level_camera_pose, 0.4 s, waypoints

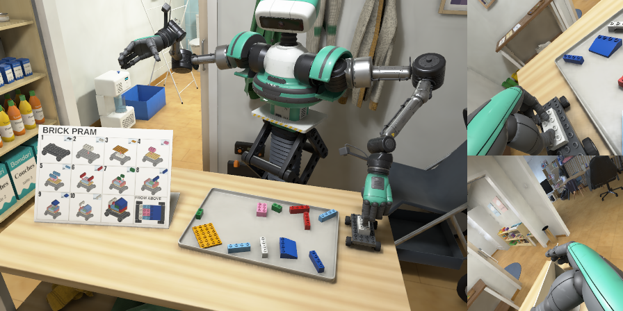R -300 295 1173, 6 34 -94, -100 3 -5, 96, tips 15 -12 123, 21 106 124, 4 106 125, -13 107 122, -28 104 102. L 398 666 831, -1 100 -1, 24 2 97, 6, tips 15 -32 124, 15 -64 125, 6 -44 74, -10 -40 66, -22 -39 59. Camera 732, 1 48 88, 100 -2 0
R425574543506534406400503495096t500500500i500500500m500500500r500500500l500500500 L599666458499600499524502597006t500500500i500500500m500500500r500500500l500500500

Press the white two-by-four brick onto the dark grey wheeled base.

R425574542506534406400503495096 L599667457498600499524502597013t500506502i500499500r500500499l501501499
